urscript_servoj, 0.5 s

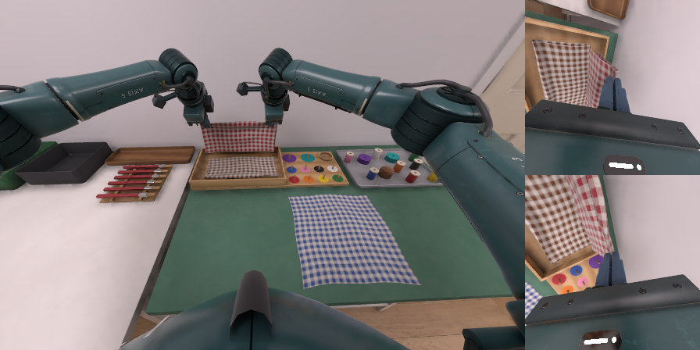R joints 98 12 -88 64 -112 77 -37, 667 -57 180, 55 -2 -84, 84 1 55, 2. L joints 100 27 -93 72 -106 72 -43, 669 160 180, 54 0 -84, 84 -1 54, 2. Torso joints 281. Base. Camera 113 -4 436, 75 -3 -66, -4 -100 0
servoj([1.7075, 0.2138, -1.5390, 1.1123, -1.9466, 1.3417, -0.6427]) # right
rq_move(250) # right
servoj([1.7529, 0.4791, -1.6190, 1.2536, -1.8424, 1.2539, -0.7483]) # left
rq_move(251) # left
set_torso([0.281])
set_base([0.000, 0.000, 0.0000])

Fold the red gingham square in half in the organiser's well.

servoj([1.6787, 0.2181, -1.5574, 1.1157, -1.9927, 1.2806, -0.6205]) # right
rq_move(255) # right
servoj([1.7225, 0.4812, -1.6336, 1.2554, -1.8946, 1.1929, -0.7256]) # left
rq_move(255) # left
